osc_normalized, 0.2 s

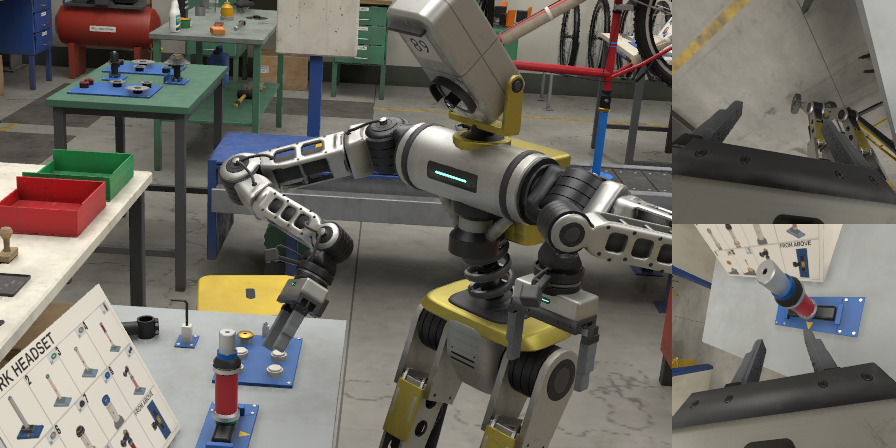R 393 -125 897, 66 9 -75, -31 -88 -37, 54. L 300 380 1031, 0 0 -100, 0 -100 0, 110. Base. Camera 1401 1160 1662, -63 -71 -31, -76 65 5

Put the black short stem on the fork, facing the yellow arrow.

[-0.014, -0.296, -0.039, 0.288, 0.156, -0.377, 0.02, 0.000, 0.000, 0.000, 0.000, 0.000, 0.000, -1.00, 0.000, 0.000, 0.000]
